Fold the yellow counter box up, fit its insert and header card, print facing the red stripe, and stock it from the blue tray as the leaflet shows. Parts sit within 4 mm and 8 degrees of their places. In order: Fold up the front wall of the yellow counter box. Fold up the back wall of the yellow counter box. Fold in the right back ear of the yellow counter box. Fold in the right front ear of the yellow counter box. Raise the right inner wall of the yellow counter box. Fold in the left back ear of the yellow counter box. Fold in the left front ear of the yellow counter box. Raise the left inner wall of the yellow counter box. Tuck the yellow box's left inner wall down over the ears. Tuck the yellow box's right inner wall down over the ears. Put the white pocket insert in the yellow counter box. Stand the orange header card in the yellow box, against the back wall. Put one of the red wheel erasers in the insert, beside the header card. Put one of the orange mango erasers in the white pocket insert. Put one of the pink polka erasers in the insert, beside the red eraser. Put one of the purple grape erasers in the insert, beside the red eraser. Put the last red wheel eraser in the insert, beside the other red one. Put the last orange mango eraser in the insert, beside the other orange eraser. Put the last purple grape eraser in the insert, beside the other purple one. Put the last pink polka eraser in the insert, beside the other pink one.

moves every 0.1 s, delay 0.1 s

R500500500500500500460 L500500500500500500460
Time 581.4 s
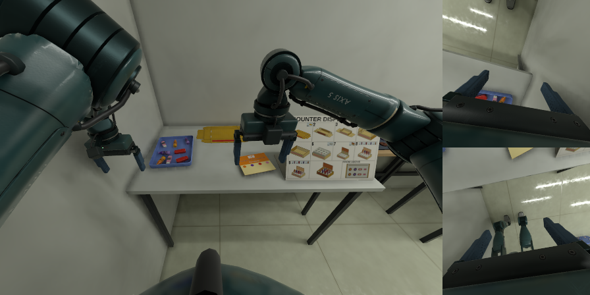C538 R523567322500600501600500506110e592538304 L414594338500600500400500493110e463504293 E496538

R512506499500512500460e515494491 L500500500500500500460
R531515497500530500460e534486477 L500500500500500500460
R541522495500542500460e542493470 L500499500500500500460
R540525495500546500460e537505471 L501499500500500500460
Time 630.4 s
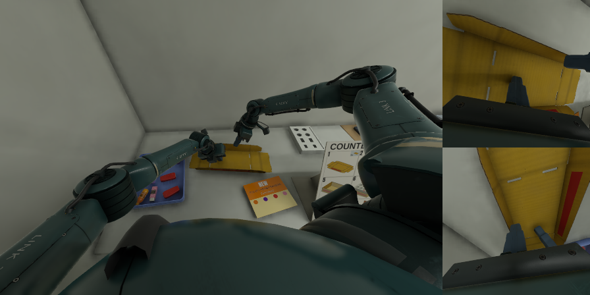C547 R515627374469595502493500400000e580537327 L498639359535589528594466492000e439565283 E476547

R499497491501497499500 L459452494482494499500
R496489495504485497500e502498499 L445463493482494499500
R493477500508470494500e497493501 L439471493484495500500
R489477502510461493500e488491505 L442479494490497500500
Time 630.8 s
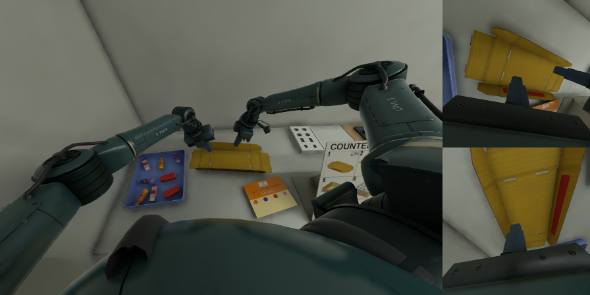C547 R514624371471596502502503400000e581536327 L483622358534593512593465506000e431557285 E476547

R485484503510457492500 L451485496
R482491504509456492500 L471493498
R479494504507456492500 L490497500
R479498503506456492500
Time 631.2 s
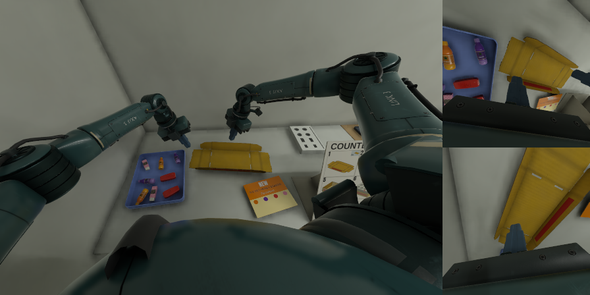C547 R509615372481598501559512420000e574533330 L464615356534594505593465512000e420553284 E476547

R479500503505455492500 L500500500
R481500504503454493500e467500507
R484501503502457493500
R488502502501466494500
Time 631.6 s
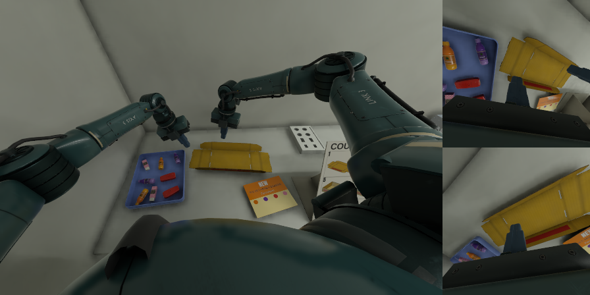C547 R499615374495600500598505483000e558533334 L463615356534594505593466512000e419553284 E476547

R491503501501476496500
R495502501500488498500
R499501501500496499500
hold
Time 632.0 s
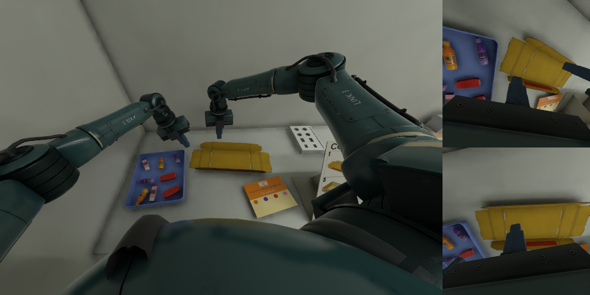C547 R496615374500600500599500512000e553535334 L463615356534594505593466512000e419553284 E476547

hold
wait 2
R500500499
R500499498 L500500499
hold
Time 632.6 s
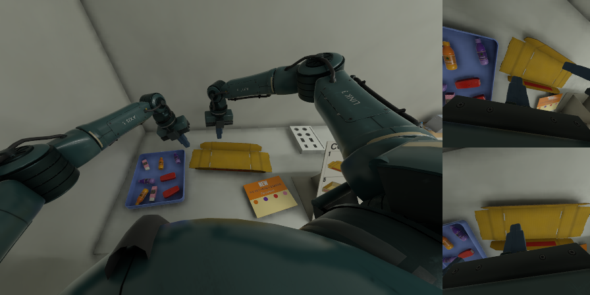C547 R496615374500600500599500512000e553534334 L463615356534594504593466512000e419553283 E476547

hold
hold
hold
B499497498
B498492495
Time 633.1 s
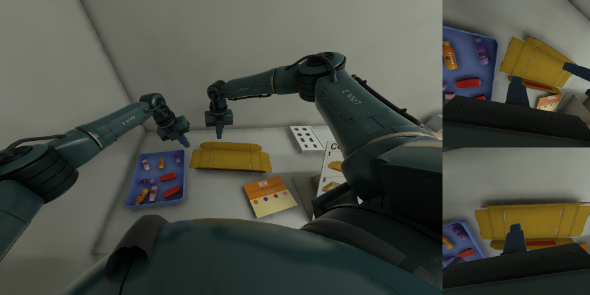C547 R496615374500600500599500512000e554534334 L464615356534594505593466512000e419553283 E476547

B497485490
B497480486
B496475483
B494471480
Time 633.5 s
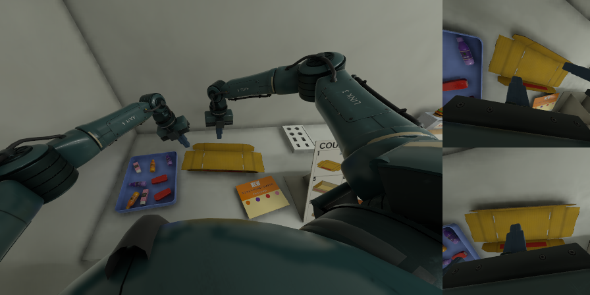C547 R496615374500600500599500512000e553534334 L463615356534594504593466512000e419553283 E476547

B493467478
B493465477
B494464476
B494465476
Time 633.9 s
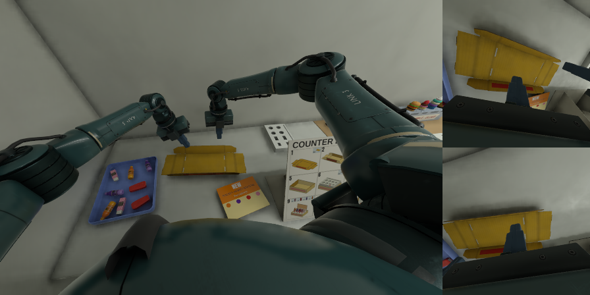C547 R496615374500600500599500512000e553534334 L463615356534594504593466512000e419553283 E476547

B493466477
B494469479
B495472481
B496477484
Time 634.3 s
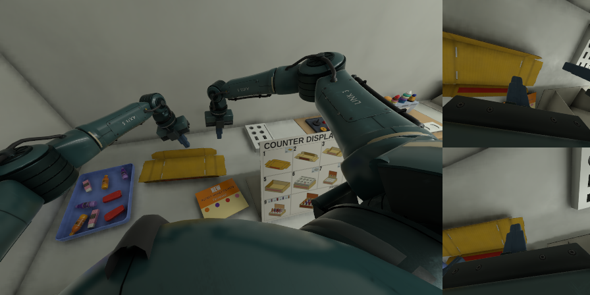C547 R496615374500600500599500512000e553534334 L463615356534594504593466512000e419553284 E476547

B496482488
B497488492
B499494496
hold
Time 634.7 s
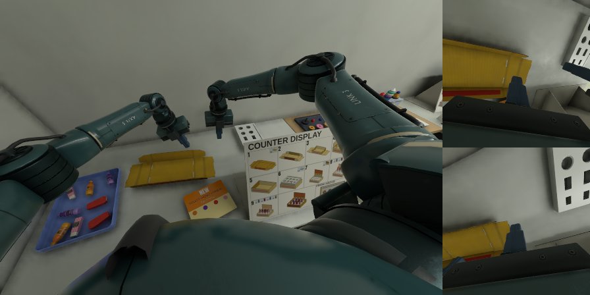C547 R496615374500600500599500512000e553534334 L463615356534594504593466512000e419553284 E476547

R499500500500500500500
hold
hold
hold
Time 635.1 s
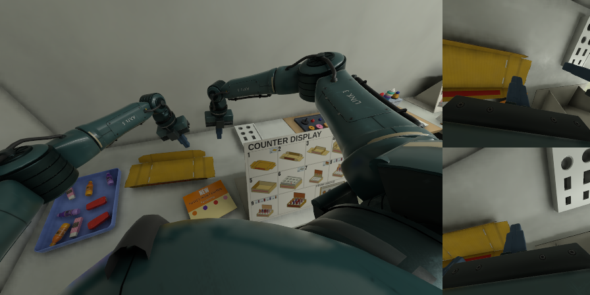C547 R496615374500600500599500512000e553534334 L463615356534594505593466512000e419553284 E476547

hold
R473500506 L474498490
R448502511 L449497479
R444516509 L434502474
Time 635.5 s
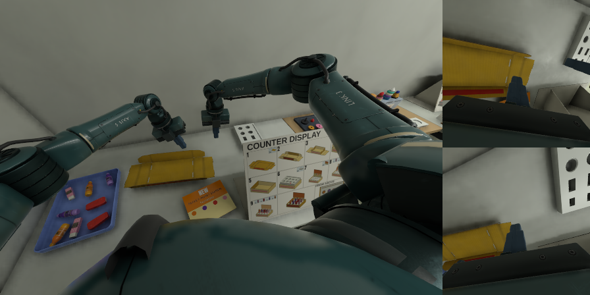C547 R485615377500600500599500512000e542537334 L453614352534594505593466512000e408553279 E476547

R459530506 L438511474
R480530503 L455529480
R492520501 L469543486
R498509501 L484533493
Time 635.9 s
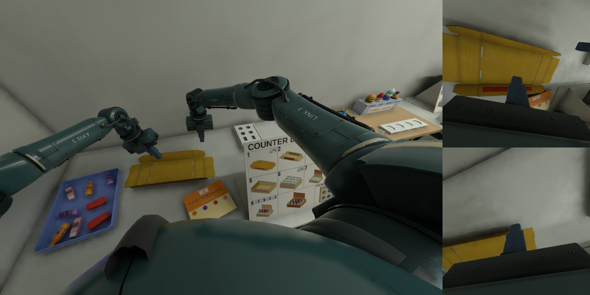C547 R475626378500600499599500512000e528547332 L433625343534594504593465512000e396558270 E476547

L494513498
hold
hold
R501500499 L500524500
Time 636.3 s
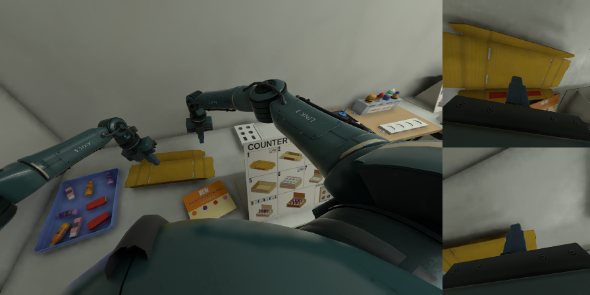C547 R475627378500600500599500512000e527547331 L432628343534594504593465512000e396560269 E476547

L500545500500501501500
L500541499
L500522500
L499513500
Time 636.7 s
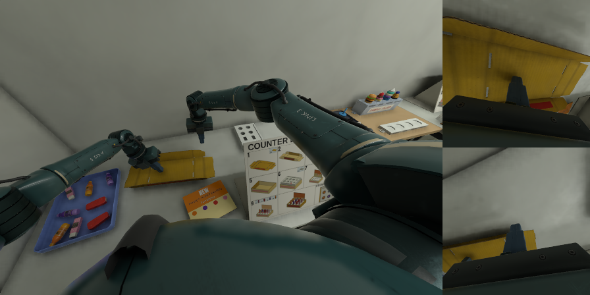C547 R475626378500600500599500512000e528547332 L432643343534594504593466511000e401567270 E476547

L500511500
L500511500
R499502501
hold
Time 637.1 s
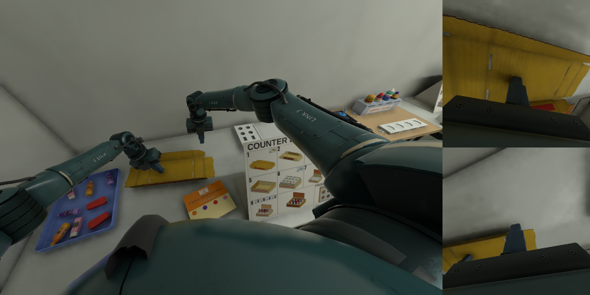C547 R475626378500600500599500512000e528547332 L431643343534594504593466511000e402567271 E476547

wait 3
R499502502
R498502503
hold
hold
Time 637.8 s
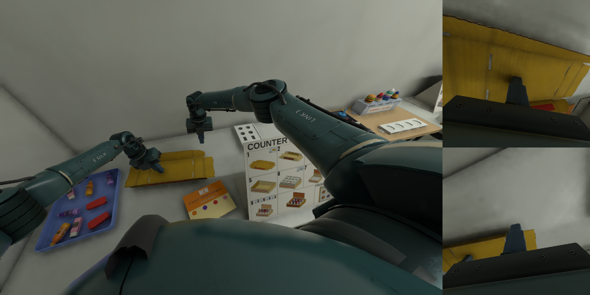C547 R474627379500600500599500512000e527548332 L431643343534594504593466511000e402567271 E476547

hold
R500522500
R501540497500501500500
R502535482
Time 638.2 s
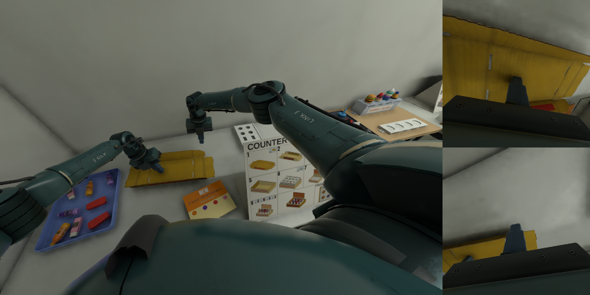C547 R474629379500600500599500512000e526550331 L431643344534594504593466511000e402567271 E476547

R502516468
R495504460
R485501459e503486503
R472501466
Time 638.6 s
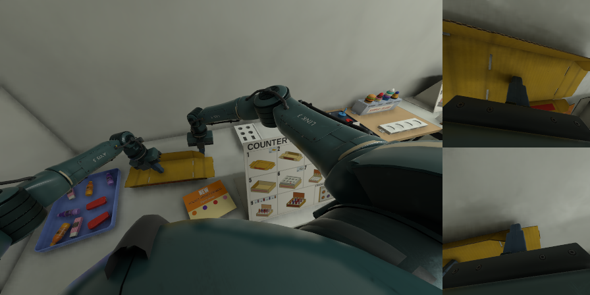C547 R473638365500600501599500511000e531549333 L431643344534594504593466511000e402567271 E476547

R465501478
R461501493
R460499504
R473485505
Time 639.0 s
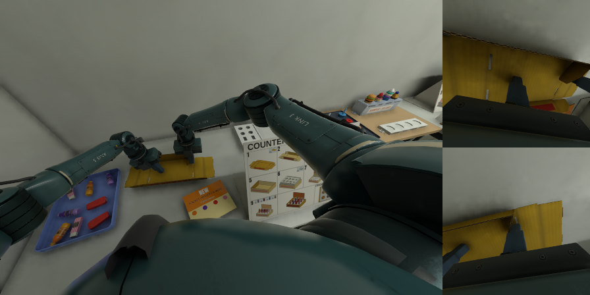C547 R459638358500600500599500511000e517552328 L431643343534594504593466511000e402567271 E476547

R490466500
R509467489
R522483476
R530496466
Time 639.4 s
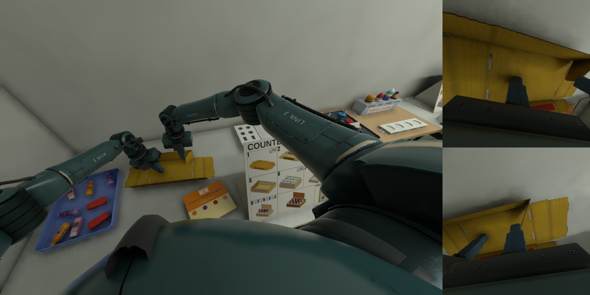C547 R455628356500600500599500512000e519545330 L431643343534594504593466511000e402567271 E476547

R532500462
R534502461e530482507 Le503505500
R534502461
R533503463
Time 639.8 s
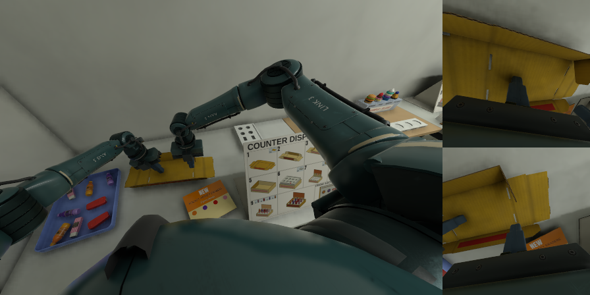C547 R470626338499600501599500512000e537535334 L431643343534594504593466511000e402567271 E476547

R530507466
R519518482
R507530501
R497530523
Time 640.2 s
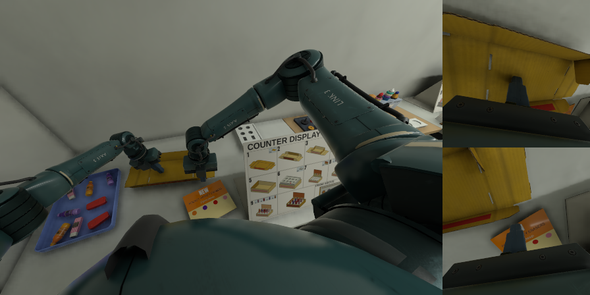C547 R480631327500600500599500512000e542537335 L431643344534594504593466511000e402567271 E476547

R490520538
R479509540
R468504533
R462501518
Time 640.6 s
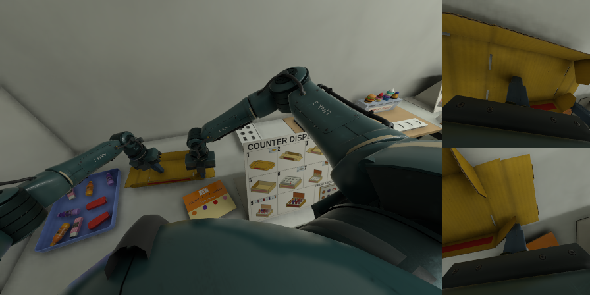C547 R474638341500600500599500512000e535544334 L431643343534594504593466511000e402567271 E476547

R464501505
R467501494e470504492
R470499489e473502492
R480484492e485489496
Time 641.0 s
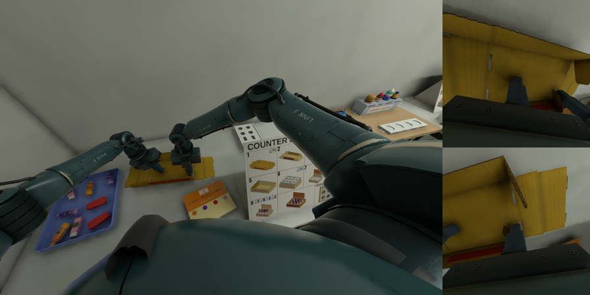C547 R460638342500600500599500512000e522546331 L431643343534594504593466511000e402567271 E476547

R494466499e501476502
R515468508500500500500e519475508
R534483515500500498500e533485510
R547495519e540491510
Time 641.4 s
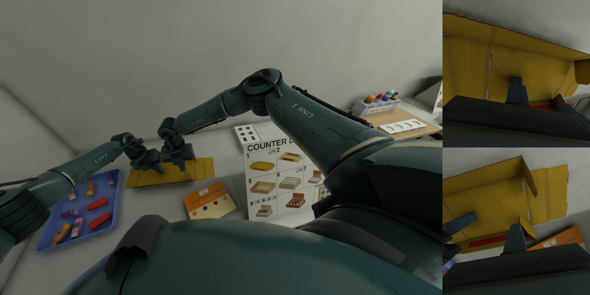C547 R461627342500600500599500512000e528538333 L431643344534594505593466511000e402568271 E476547

R551498520500500498500e542490508 Le503502500
R553501520500500497500
R552502520
R542512517499500498500
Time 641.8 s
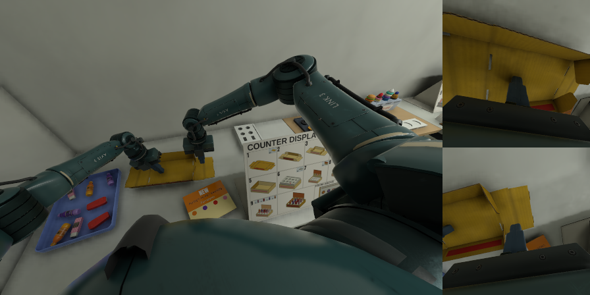C547 R483626350503600501599496512000e546535335 L431644344534594504593466511000e402567271 E476547

R529525512
R515534506
R505535502
R500528501
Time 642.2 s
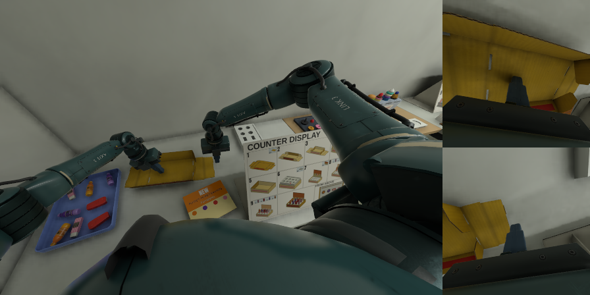C547 R494637354505600500599495512000e550542335 L431644343534594504593466511000e402567271 E476547

R498518501
R498509501
hold
hold
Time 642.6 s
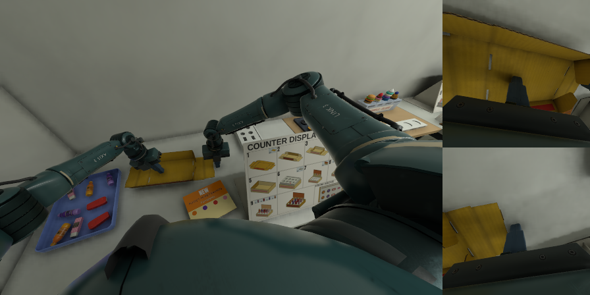C547 R493642354505600501599495512000e548545335 L431644344534594505593466511000e402567272 E476547

R493504500
R487503500500499500500
R485503500
R490502500
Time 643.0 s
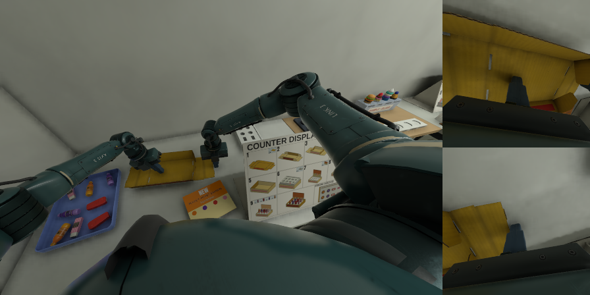C547 R491642354506600501599494512000e546545335 L431644344534594504593466511000e402567271 E476547

R493496500
R493489500
R489480499e498485501
R488479499
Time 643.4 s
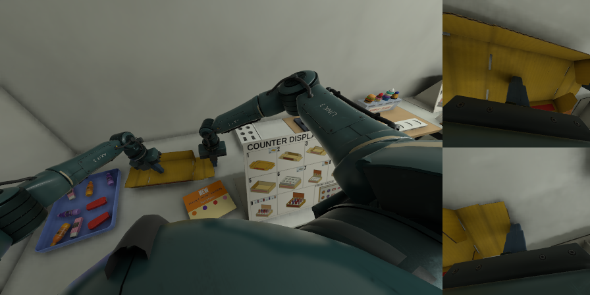C547 R490639354506600501599494512000e545544335 L431644343534594504593466511000e402567271 E476547

R501495501499500503500
R516513503499500504500
R516514503
R507506501
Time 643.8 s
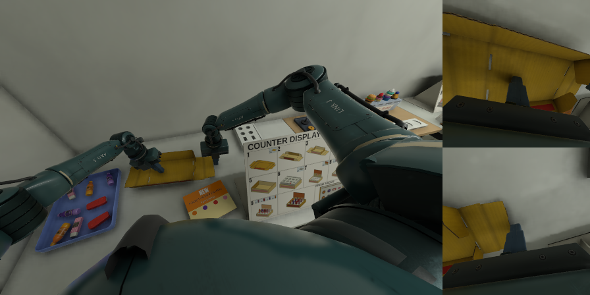C547 R493639354503600500599497512000e550542335 L431643343534594504593466511000e402567271 E476547

R500500501500500501500
hold
hold
R498509501499500501500
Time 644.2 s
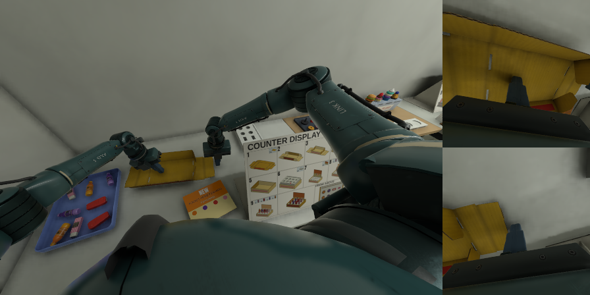C547 R493638354502600501599498513000e551541335 L431643343534594504593466511000e402567271 E476547

R496515501499500502500
R492512500
R487503499500500504500
R486496499498500513500
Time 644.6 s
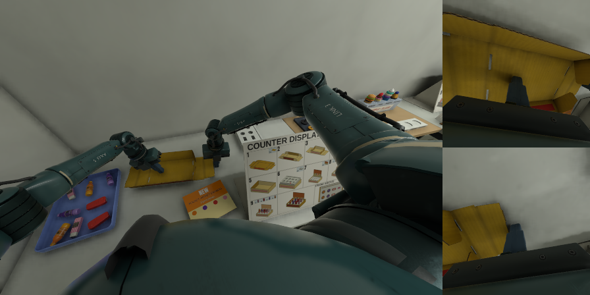C547 R490642354498600500599502513000e549545335 L431643344534594504593466511000e402567271 E476547

R490489499496500522500
R486482498496500528500
R483478498496501526500
R479477498497500518500
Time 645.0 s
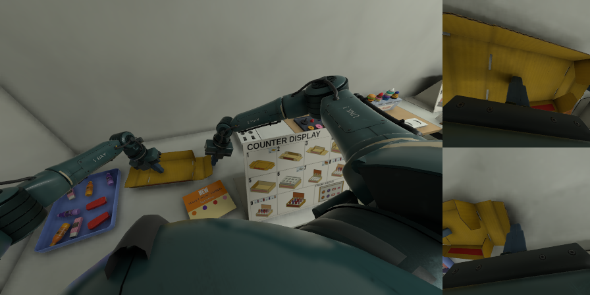C547 R486635353465593496593536511000e565546332 L431643343534594504593466511000e402567271 E476547

R476479497499500510500
R472481497
R470484497e481492505
R469489497e477493505
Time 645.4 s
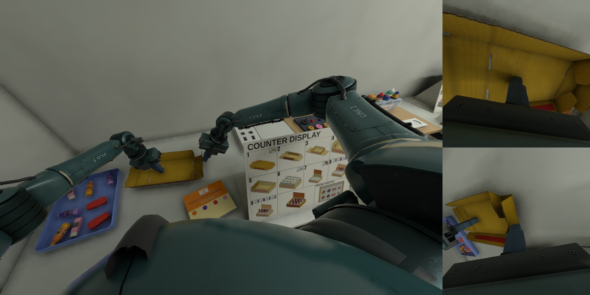C547 R475626352457590495589544511000e563545333 L431643344534594504593466511000e402567271 E476547

R475495498e478496504
R503506502
R530515505
R530514505 L500511499
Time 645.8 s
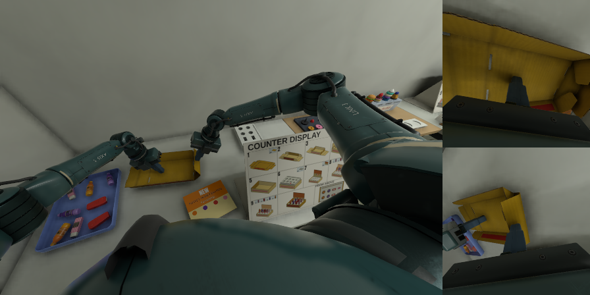C547 R476627352457590495589544511000e563545333 L431643344534594504593466511000e402567271 E476547

hold
R500502501
hold
hold
